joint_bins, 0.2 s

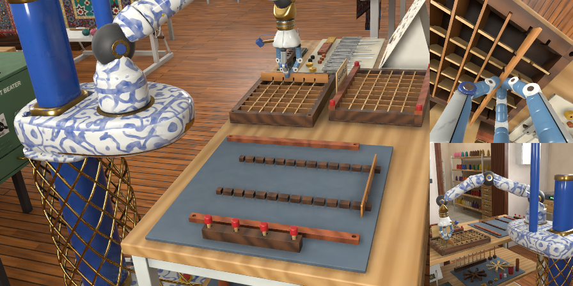R joints -53 61 13 60 -14 62 -24, 369 512 67, 0 -5 -100, -1 100 -5, 0, tips 0 -11 147, 5 4 146, -6 4 146. Torso joints 579. Base. Camera 871 -1140 671, -39 81 -44, 92 38 -12

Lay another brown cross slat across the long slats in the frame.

128 126 127 133 127 123 129 14 128 128 128 128 128 128 128 128 128 128 128 128 128
